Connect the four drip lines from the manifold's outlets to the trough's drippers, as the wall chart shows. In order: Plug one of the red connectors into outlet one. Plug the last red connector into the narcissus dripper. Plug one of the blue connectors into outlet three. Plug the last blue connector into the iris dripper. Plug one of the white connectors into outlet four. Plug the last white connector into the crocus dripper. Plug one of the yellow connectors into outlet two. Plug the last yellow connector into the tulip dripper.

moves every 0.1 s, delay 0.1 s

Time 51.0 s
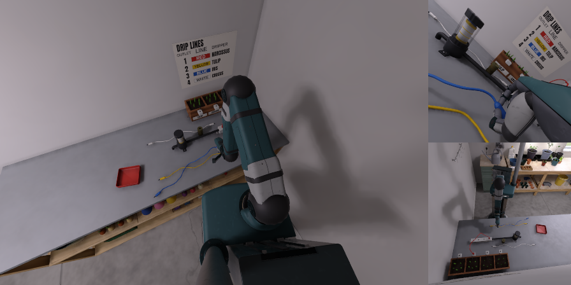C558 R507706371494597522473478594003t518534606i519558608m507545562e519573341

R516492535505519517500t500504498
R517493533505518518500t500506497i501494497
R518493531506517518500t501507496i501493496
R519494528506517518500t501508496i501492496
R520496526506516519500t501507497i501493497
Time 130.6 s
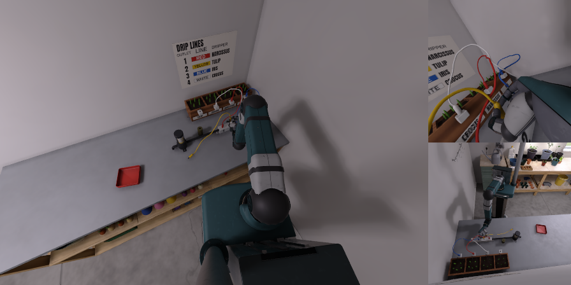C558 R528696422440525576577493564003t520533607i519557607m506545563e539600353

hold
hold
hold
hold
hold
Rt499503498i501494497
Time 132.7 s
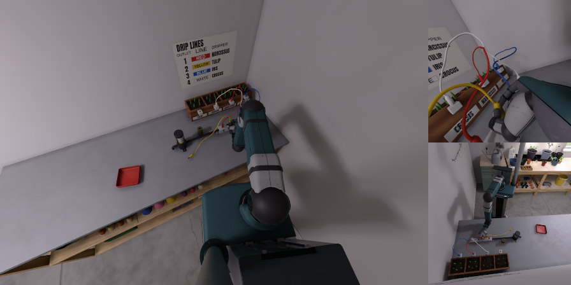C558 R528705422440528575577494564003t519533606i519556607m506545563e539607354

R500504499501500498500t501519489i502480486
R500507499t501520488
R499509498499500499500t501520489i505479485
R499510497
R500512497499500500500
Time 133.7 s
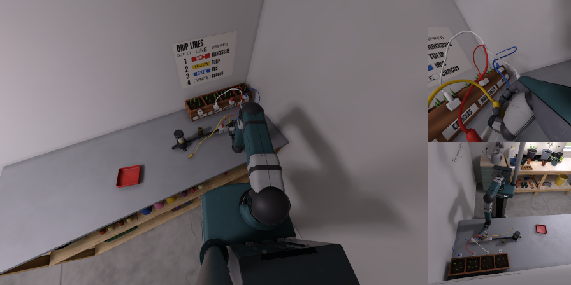C558 R528707423440528575576490564002t522534606i519556608m506545563e539611355

R500503499
R500502499
hold
hold
R500502499t499512494i502488493
R500501500t500501500i500498500
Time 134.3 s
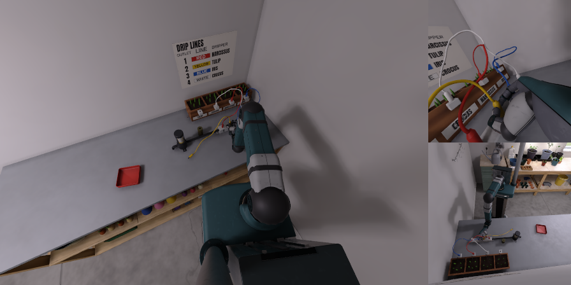C558 R528707422440529575576491564002t521534606i519556608m506545563e539610354

R500501500500500500500t500498500i500502500
R500501499t500496501i500504500
R503499495t499492500i500511499m500499502
R507496489500501500500t497491500i499511499m500499506
R509491482500502500500t497497499i499507499m500498507
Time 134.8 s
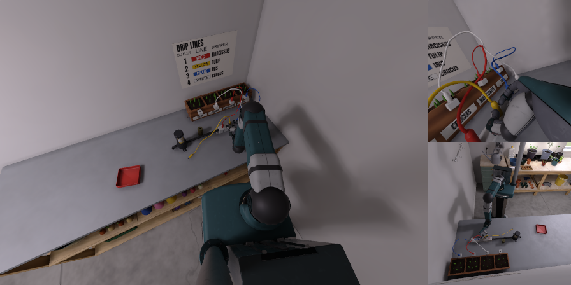C558 R530707420441529575577491564012t521528607i518564608m506545564e539609354

R507486476i499501499m500499507
R503481470m500500506
R498479468499499498500t499501500i500499500
R489481470497497494500
R480485475495494490500m500500501
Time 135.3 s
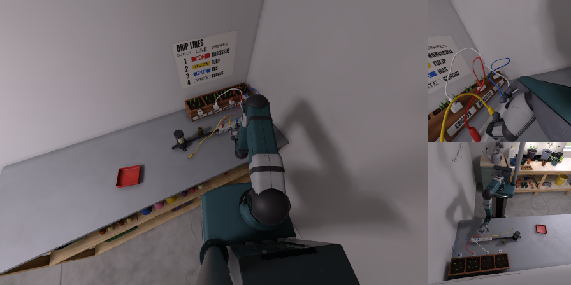C558 R531698406442532575577490563014t518526606i517567607m506544573e541600353

R472492482494491486500
R466498486493488483500
R463500488492486481500
R462501488492485481500
R463502487493485482500
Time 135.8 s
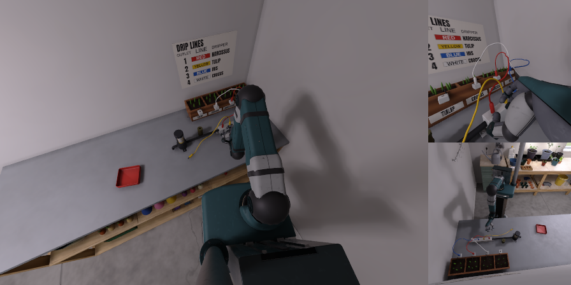C558 R515696396442558557557479579014t517527606i517567608m506543574e532587350

R464502487493484482500
R465501486494483482500
R466501485495483482500
R467502484495482482500
R467502483495482483500
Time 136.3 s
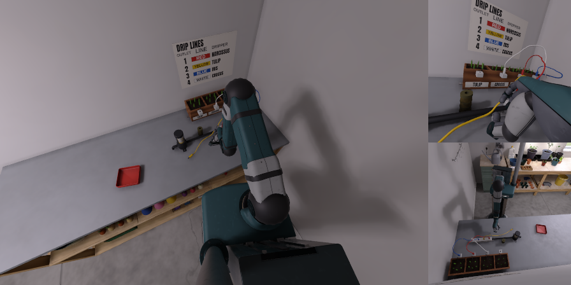C558 R497698387453582533521474594014t517527606i517567608m506543574e520577343

R468502483496482484500
R470502482496481484500
R471502481497481484500
R471502480497481484500
R472503480497480485500
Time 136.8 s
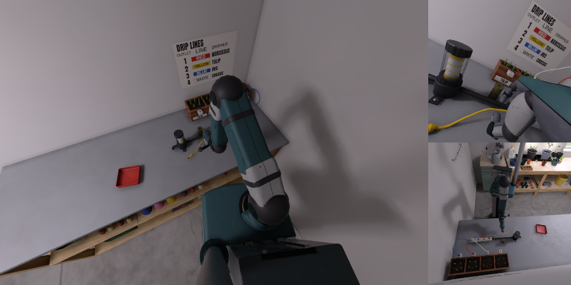C558 R482700377474595514480480596014t517527606i517567608m506543574e510569335

R473503479498480485500
R473502478498480486500
R475502479498480487500
R478503480499482488500
R482502482499484490500
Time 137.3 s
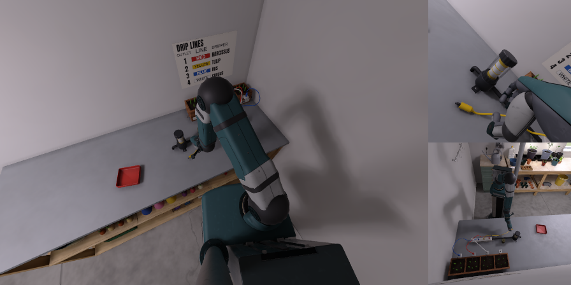C558 R470702365498600506442494581014t517527606i517567608m506543574e502565327

R486501487499488493500
R491501492500493496500
R496501495500497498500
R498500498
hold
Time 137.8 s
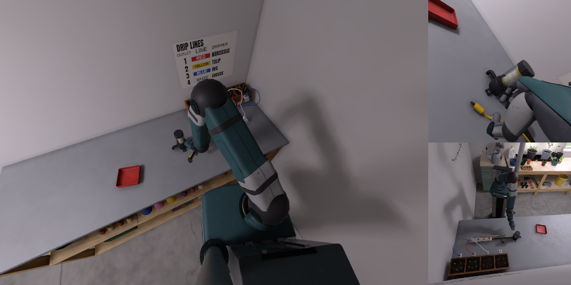C558 R465703360507600506429501571014t517527606i517567608m506543574e497564324

R500500499500500500500
R500502499t500499500i500501500
R497509500
R494517501500499500500
R493523501500498500500
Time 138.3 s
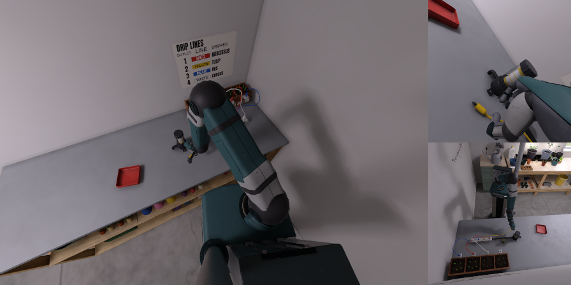C558 R464705360507600506429501570015t517526606i517568608m506543574e496565324

R493525500
R495524500500499500500
R497521500
R499516500
R500512500
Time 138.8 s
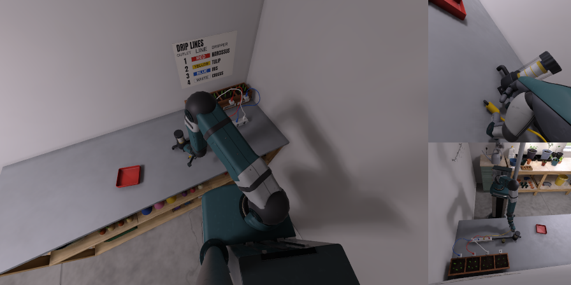C558 R462718360507600506428501569015t517526606i517568608m506543574e491577328

R500508500
R500504500
R500502500
hold
hold
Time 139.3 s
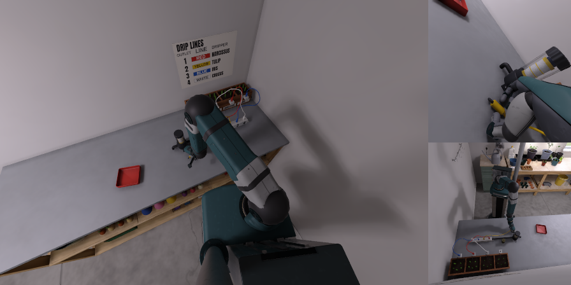C558 R462721360507600506428501569015t517526606i517568608m506543574e490581330

hold
Rt500505500i500495500
hold
Ri500495500
Ri500495500
Rt500501500i500495500
Rt500497500i501495500
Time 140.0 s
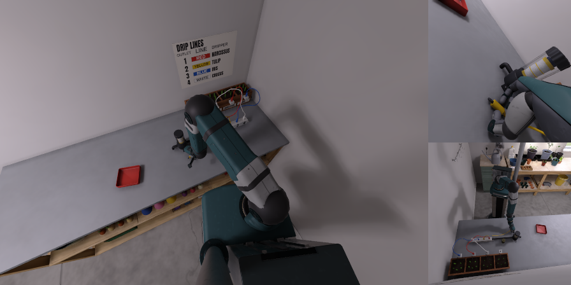C558 R462721360507600506428501569007t517531607i518563608m506543574e490581330

Rt500496500i501495500
Ri501495500
Ri500495500
Ri500495500
Rt500502499i500499499
